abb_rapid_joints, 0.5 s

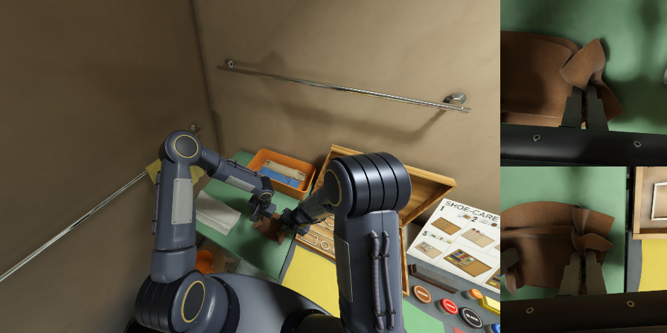R joints -43 51 -34 118 55 24 -18, 398 -43 28, 7 25 -96, -25 -93 -26, 5. L joints 4 54 29 107 -62 49 52, 428 70 22, 0 0 -100, 26 96 0, 4. Torso joints 579. Base. Head 15 45. Camera 52 22 735, 68 18 -71, 26 -97 0
T_ROB_R: MoveAbsJ [-42.7,51.4,-33.7,117.5,55.1,23.8,-17.6], vmax, fine, tool0;
T_ROB_R: g_MoveTo 4.8;
T_ROB_L: MoveAbsJ [4.5,54.3,28.7,106.7,-62.4,49.5,52.4], vmax, fine, tool0;
T_ROB_L: g_MoveTo 4.3;
Set_torso [578.9];
Set_base [0.0,0.0,0.0];
Set_head [14.9,45.1];

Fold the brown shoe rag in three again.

T_ROB_R: MoveAbsJ [-43.5,51.4,-34.4,117.7,54.7,24.0,-16.8], vmax, fine, tool0;
T_ROB_R: g_MoveTo 0.0;
T_ROB_L: MoveAbsJ [5.2,54.6,28.0,106.6,-62.8,49.1,51.5], vmax, fine, tool0;
T_ROB_L: g_MoveTo 26.4;
Set_base [-0.2,0.0,0.0];
Set_head [15.1,45.0];
